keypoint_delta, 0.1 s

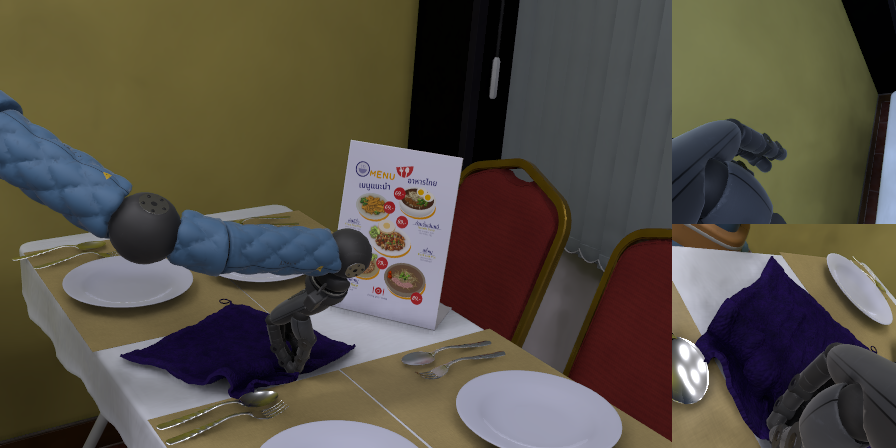R -30 691 1226, 13 99 -4, -82 13 55, 0, tips 17 43 121, 24 52 123, 6 56 124, -13 50 121. L -629 137 1633, 0 100 0, -18 0 -98, 96, tips 17 13 122, 29 -106 123, 6 -107 125, -18 -107 121. Camera 712, 2 35 94, 100 -5 0

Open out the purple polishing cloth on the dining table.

R504502498500499499500499499t501508497i500496498m500498499r500500500 L500500500
